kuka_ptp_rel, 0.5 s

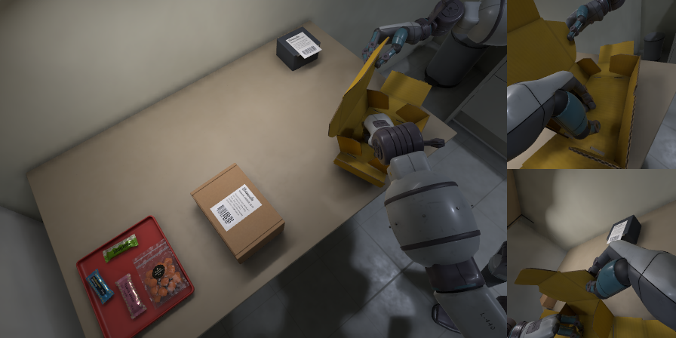R joints 55 56 -37 82 129 -34 15, 811 -331 145, 11 97 -23, 98 -15 -15, 0, tips 22 50 153, 31 67 154, 6 68 154. L joints 77 21 -64 86 68 -59 -5, 724 -124 23, -14 -11 -98, -50 86 -3, 29, tips 22 -31 153, 30 -79 154, 6 -81 153. Torso joints 469. Base. Camera 847 434 776, 22 -40 -89, -91 -41 -4

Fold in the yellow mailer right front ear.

R: PTP_REL {A1 7.68, A2 2.35, A3 -9.44, A4 -1.33, A5 -2.84, A6 -3.58, A7 15.40}
R: SET_index({index_x 0.2, index_y -1.0, index_z -0.8})
R: SET_middle({middle_x -0.5, middle_y -1.0, middle_z -0.4})
L: PTP_REL {A1 0.67, A2 -0.43, A3 -0.53, A4 -0.47, A5 -0.21, A6 -1.24, A7 0.33}
L: GRIP(13.1)
L: SET_index({index_x 0.0, index_y 0.3, index_z 0.0})
